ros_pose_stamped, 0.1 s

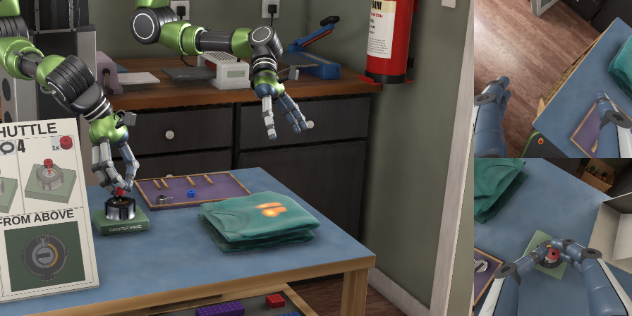R 593 -158 953, 57 -6 -82, 24 -94 24, 9, tips 0 -16 146, 12 5 146, -12 16 147. L 545 320 984, 53 11 -84, 36 -93 10, 126, tips 0 75 145, 12 -74 147, -12 -74 147. Base. Camera 1860 -840 1497, -75 58 -32, 60 80 3
right_pose: {position: {x: 0.5934, y: -0.1577, z: 0.9531}, orientation: {x: 0.940, y: 0.155, z: 0.291, w: 0.082}}
right_gripper: {position: 0.0091}
right_thumb: {thumb_x: 0.0000, thumb_y: -0.0155, thumb_z: 0.1456}
right_index: {index_x: 0.0115, index_y: 0.0050, index_z: 0.1459}
right_middle: {middle_x: -0.0115, middle_y: 0.0163, middle_z: 0.1473}
left_pose: {position: {x: 0.5454, y: 0.3200, z: 0.9837}, orientation: {x: -0.940, y: -0.191, z: -0.281, w: 0.003}}
left_gripper: {position: 0.1261}
left_thumb: {thumb_x: 0.0000, thumb_y: 0.0752, thumb_z: 0.1454}
left_index: {index_x: 0.0115, index_y: -0.0741, index_z: 0.1465}
left_middle: {middle_x: -0.0115, middle_y: -0.0741, middle_z: 0.1465}
base: {forward: 0.0000, left: 0.0000, turn_left: 0.000}

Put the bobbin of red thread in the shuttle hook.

right_pose: {position: {x: 0.5932, y: -0.1583, z: 0.9463}, orientation: {x: 0.941, y: 0.156, z: 0.288, w: 0.083}}
right_gripper: {position: 0.0000}
right_thumb: {thumb_x: 0.0000, thumb_y: -0.0127, thumb_z: 0.1449}
right_index: {index_x: 0.0115, index_y: 0.0041, index_z: 0.1452}
right_middle: {middle_x: -0.0115, middle_y: 0.0098, middle_z: 0.1452}
left_pose: {position: {x: 0.5453, y: 0.3200, z: 0.9837}, orientation: {x: -0.941, y: -0.192, z: -0.281, w: 0.003}}
